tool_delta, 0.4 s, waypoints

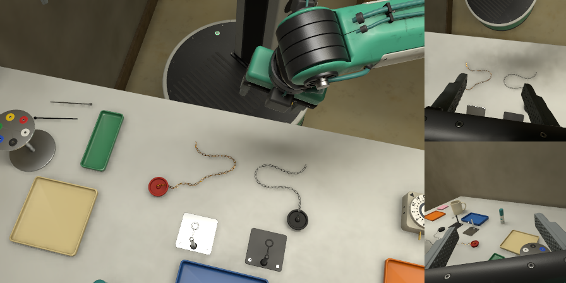R -364 562 520, 36 7 -93, -93 -5 -36, 110. L 84 612 359, -11 96 24, 94 18 -29, 79. Camera 1652, -2 91 42, 100 2 0

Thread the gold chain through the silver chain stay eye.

R500500500500500500500 L483487538517510462487
